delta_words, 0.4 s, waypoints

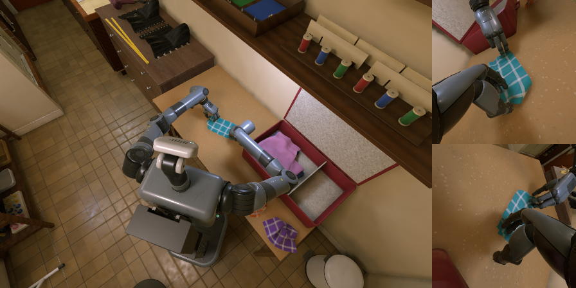R 149 1183 678, 35 93 9, -82 25 52, 58, tips 16 11 123, 27 88 124, 6 83 125, -13 40 67. L -30 1180 830, -1 100 -1, -92 -1 40, 35, tips 17 -21 124, 26 -73 125, 6 -72 124, -13 -40 67. Base. Camera 1218, 0 88 47, 100 0 0

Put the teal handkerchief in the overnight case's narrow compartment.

R left 6 up 10 away 8 ccw 1 tipleft 1 close 2t500500500i500495500m500500500r500500500 L left 11 up 10 ccw 4 tipright 1 close 1t500500500i500500500m500500500r500500500 B500500500
